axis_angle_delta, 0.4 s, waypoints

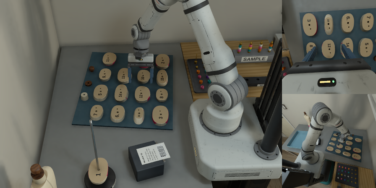R 366 -275 125, 2 33 -94, 100 -6 0, 85. Base. Camera 404 871 1153, -2 -72 -70, -100 4 0

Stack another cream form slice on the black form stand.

position: -6.6 -13.9 -1.6; rotation: -0.99 0.07 -0.12 10.7
base: 0.0 0.0 0.0
